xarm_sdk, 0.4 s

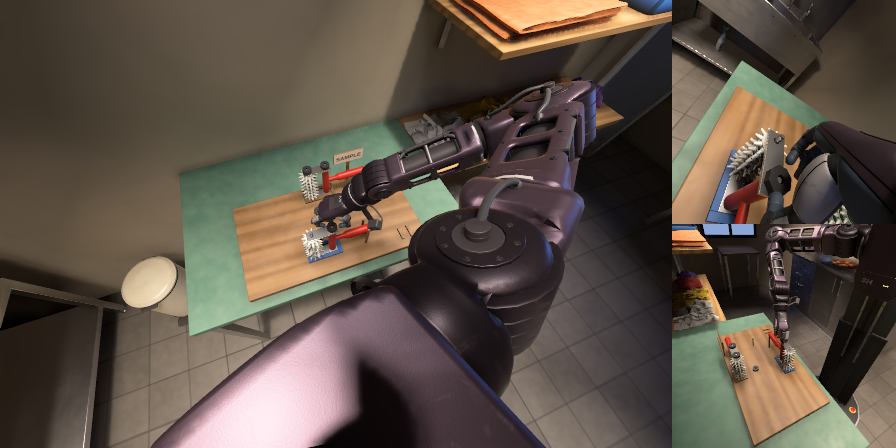R 330 -220 159, 0 -1 -100, 64 76 -1, 20, tips 14 17 90, 14 62 92, 6 36 62, -9 34 55, -18 33 49. Base. Head -39 62. Camera 100 -45 711, 37 -30 -88, -64 -77 0
arm.set_servo_cartesian([330.3, -219.9, 159.5, -179.6, 0.1, 139.9])
arm.set_gripper_position(211)
arm.move_thumb(13.7, 16.5, 90.5)
arm.move_index(13.6, 62.0, 91.6)
arm.move_middle(5.5, 36.4, 61.8)
arm.move_ring(-8.7, 34.3, 54.6)
arm.move_little(-18.2, 33.0, 49.3)
base.move(0.0, 0.0, 0.0)
head.move(-39.4, 61.6)

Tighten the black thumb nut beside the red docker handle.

arm.set_servo_cartesian([331.5, -219.5, 159.5, -179.5, 0.3, 172.5])
arm.set_gripper_position(216)
arm.move_thumb(13.8, 16.6, 90.5)
arm.move_index(13.6, 61.6, 91.6)
arm.move_middle(5.6, 36.7, 61.4)
arm.move_ring(-8.7, 34.2, 55.6)
arm.move_little(-17.4, 33.1, 49.9)
